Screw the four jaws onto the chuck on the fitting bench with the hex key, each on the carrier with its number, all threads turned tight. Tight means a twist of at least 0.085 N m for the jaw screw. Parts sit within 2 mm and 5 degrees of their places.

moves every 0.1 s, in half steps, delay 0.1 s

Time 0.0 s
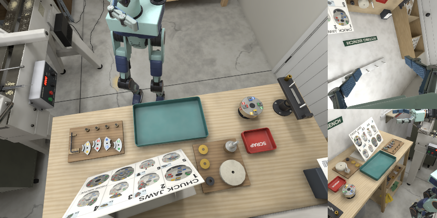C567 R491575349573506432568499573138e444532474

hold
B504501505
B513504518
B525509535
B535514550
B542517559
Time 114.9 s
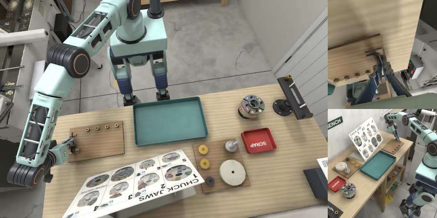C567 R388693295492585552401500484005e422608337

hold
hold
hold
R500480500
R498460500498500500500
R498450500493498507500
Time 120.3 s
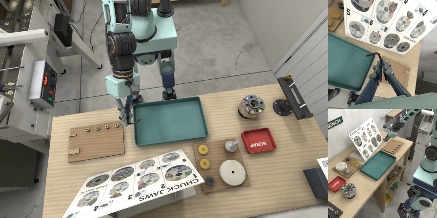C567 R465654307495584446442454433004e464532405

R631482508496456503500
R634484510496456503500
R636488511498456502500
R636492513502456502500
R635496516506456501500
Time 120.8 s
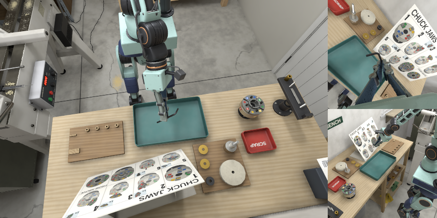C567 R497649310512583446472451418004e467531408

R635498518508456499500
R633500520511456496500
R634504524517456493500
R630508527523456490500e463538393
R627510529530454487500e453560368
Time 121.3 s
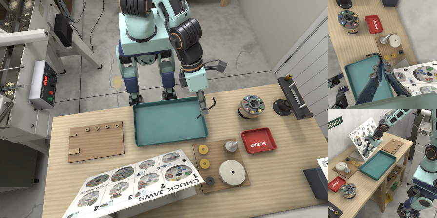C567 R533649316532588465508461408004e465534395

R620510528535452482500e457584353
R613514530541452477500
R600516530542456473500
R591518531543460468500
R580520531541462469500
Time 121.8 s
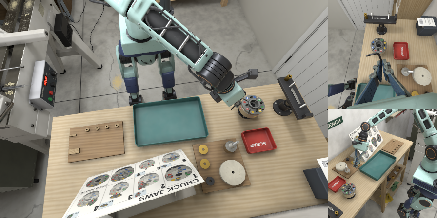C567 R566652325556581520547490412004e456566352

R572522528539466469500
R563526524535472470500
R546532521526482475500
R531536515517488483500
R516536509509494490500
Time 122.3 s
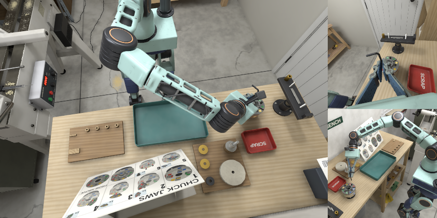C567 R581659331563555555566499425004e464599335

R505532503
R498520500
hold
hold
hold
R502502500502504500500
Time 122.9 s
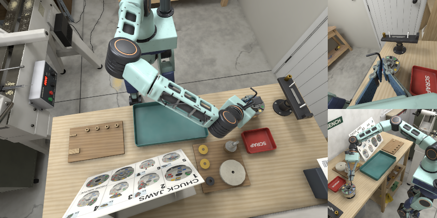C567 R582663331564553555566499425004e464603334

R504504497502508502500
R502508498
R500510498
R500510500
R500508500
